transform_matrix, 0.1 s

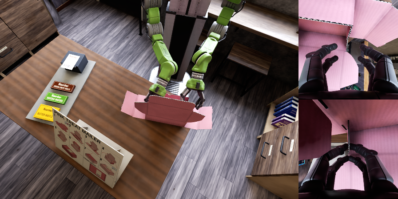R 595 -103 74, 83 -25 -49, 29 96 0, 0, tips 18 -5 145, 18 7 145, -18 6 145, -18 -3 145. L 535 116 107, 74 2 -68, -10 99 -8, 55, tips 18 36 147, 18 -35 147, -18 -35 147, -18 35 147. Base. Camera 944 -49 880, -45 -7 -89, -22 98 3
right matrix: -0.470 0.290 0.834 0.595 0.146 0.957 -0.250 -0.103 -0.871 0.005 -0.492 0.074; gripper: 0.000; thumb: 0.018 -0.005 0.145; index: 0.018 0.007 0.145; middle: -0.018 0.006 0.145; ring: -0.018 -0.003 0.145
left matrix: -0.669 -0.102 0.736 0.535 -0.127 0.992 0.022 0.116 -0.732 -0.078 -0.677 0.107; gripper: 0.055; thumb: 0.018 0.036 0.147; index: 0.018 -0.035 0.147; middle: -0.018 -0.035 0.147; ring: -0.018 0.035 0.147
base: 0.000 0.000 0.000

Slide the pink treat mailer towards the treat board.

right matrix: -0.478 0.291 0.829 0.596 0.144 0.957 -0.253 -0.104 -0.867 -0.002 -0.499 0.065; thumb: 0.019 0.025 0.124; index: 0.016 -0.036 0.112; middle: -0.018 -0.035 0.112; ring: -0.018 0.038 0.110
left matrix: -0.696 -0.416 0.585 0.532 -0.492 0.870 0.033 0.144 -0.523 -0.265 -0.810 0.116; gripper: 0.087; thumb: 0.018 0.053 0.147; index: 0.018 -0.053 0.147; middle: -0.018 -0.053 0.147; ring: -0.018 0.053 0.147
